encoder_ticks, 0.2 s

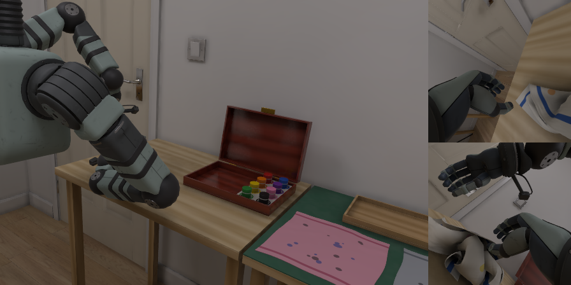R joints 39 16 79 104 -72 29 -162, 471 76 78, 76 33 -56, 52 22 83, 21, tips 13 21 105, 18 55 105, 4 54 106, -10 54 103. L joints 124 6 37 115 70 -2 69, 455 213 86, 0 0 -100, -43 -90 0, 30, tips 12 -18 104, 18 -61 105, 4 -61 105, -10 -62 102. Torso joints 691. Base. Camera -275 -797 470, 77 56 -30, 61 -79 8
2491,2228,2950,3236,1225,2382,202,21,13,21,105,18,55,105,4,54,106,-10,54,103,3462,2117,2472,3357,2845,2028,2830,30,12,-18,104,18,-61,105,4,-61,105,-10,-62,102,691,0,0,2048

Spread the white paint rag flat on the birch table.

2490,2227,2948,3232,1224,2380,204,11,13,26,105,18,49,105,4,48,106,-10,48,103,3462,2117,2472,3357,2844,2028,2830,30,12,-18,104,18,-61,105,4,-61,105,-10,-61,102,691,0,0,2048
